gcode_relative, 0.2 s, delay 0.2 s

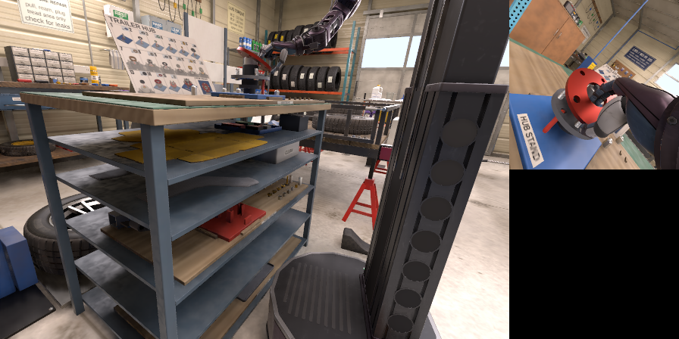R 382 -190 987, 49 20 -85, 79 31 53, 44, tips 13 11 105, 20 67 105, 5 68 106, -8 34 55, -18 33 49. Base. Camera 131 707 891, 28 -91 -30, -95 -31 5

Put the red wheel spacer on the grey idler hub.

G91 G1 X-3.2 Y-1.3 Z13.4 A0.0 B0.0 C0.0 S33.8
M100 (thumb) -0.3 5.1 0.0
M100 (index) 0.2 -4.4 0.0
M100 (middle) 0.0 -5.5 0.1
